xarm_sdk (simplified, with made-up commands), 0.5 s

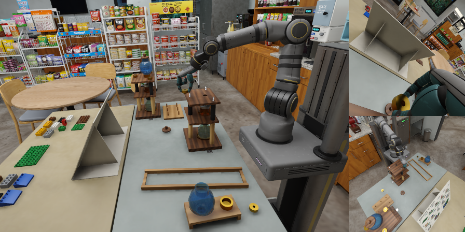R 423 -156 294, 0 0 -100, 92 -39 0, 13, tips 13 22 104, 12 58 105, 5 37 53. Base. Camera 549 712 615, -7 -89 -46, -99 11 -5
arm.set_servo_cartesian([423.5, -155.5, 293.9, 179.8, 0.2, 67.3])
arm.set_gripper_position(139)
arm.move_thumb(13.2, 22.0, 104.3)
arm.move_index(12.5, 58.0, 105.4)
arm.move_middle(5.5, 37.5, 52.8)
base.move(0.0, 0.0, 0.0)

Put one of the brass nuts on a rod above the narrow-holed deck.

arm.set_servo_cartesian([397.6, -179.1, 292.7, 180.0, 0.4, 65.0])
arm.set_gripper_position(0)
arm.move_thumb(13.0, 32.1, 102.1)
arm.move_index(13.8, 47.9, 103.2)
arm.move_middle(5.5, 37.5, 52.7)
